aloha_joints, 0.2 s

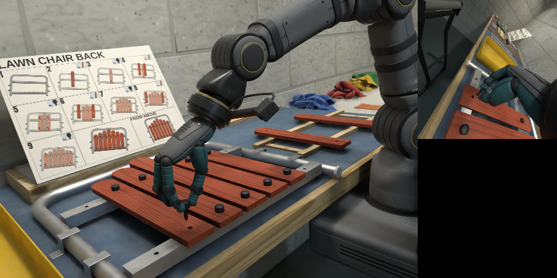R joints -54 9 21 101 -5 31 1, 186 475 83, 1 4 -100, 25 97 4, 8, tips 13 29 104, 20 49 105, 5 49 105. Torso joints 428. Base. Camera -164 724 289, 73 -63 -27, -67 -73 -10
[-0.939, 0.165, 0.369, 1.768, -0.080, 0.535, 0.023, 0.09, 0.013, 0.029, 0.104, 0.020, 0.049, 0.105, 0.005, 0.049, 0.105, 0.428, 0.000, 0.000, 0.000]

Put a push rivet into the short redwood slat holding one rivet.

[-0.934, 0.167, 0.371, 1.786, -0.071, 0.522, 0.016, 0.00, 0.014, 0.039, 0.101, 0.019, 0.044, 0.104, 0.005, 0.044, 0.103, 0.428, 0.000, 0.000, 0.000]
